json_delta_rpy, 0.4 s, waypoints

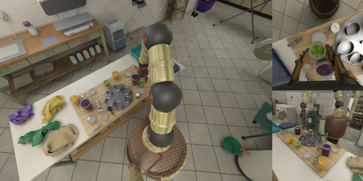R 499 -273 130, 0 -1 -100, 26 97 0, 62. Camera 34 147 1003, 42 -31 -85, -59 -80 0

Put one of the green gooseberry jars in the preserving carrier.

{"arm": {"position": {"x": -17.5, "y": 138.0, "z": 18.1}, "rotation": {"roll": 0.5, "pitch": 0.2, "yaw": 0.0}, "grip": 0.39}}
